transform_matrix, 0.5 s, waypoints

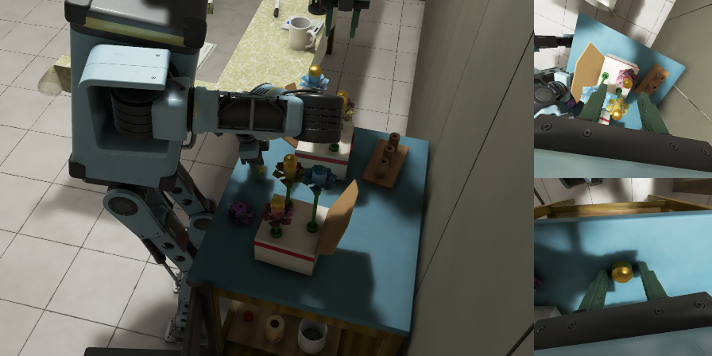R 244 -21 16, 20 -2 -98, 11 99 0, 47. L 443 111 359, 0 0 -100, 100 -10 0, 47. Base. Camera 232 -992 1055, 2 67 -74, 100 -2 1
right matrix: -0.974 0.112 0.197 0.244 0.110 0.994 -0.022 -0.021 -0.198 0.000 -0.980 0.016; gripper: 0.047
left matrix: 0.098 0.995 -0.002 0.443 0.995 -0.098 -0.004 0.111 -0.004 -0.002 -1.000 0.359; gripper: 0.047
base: 0.000 0.000 0.000

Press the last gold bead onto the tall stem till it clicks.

right matrix: -0.973 0.115 0.201 0.244 0.114 0.993 -0.021 -0.021 -0.202 0.003 -0.979 0.016; gripper: 0.021
left matrix: 0.100 0.995 0.001 0.443 0.995 -0.100 -0.009 0.110 -0.009 0.002 -1.000 0.359
base: 0.000 0.000 0.001
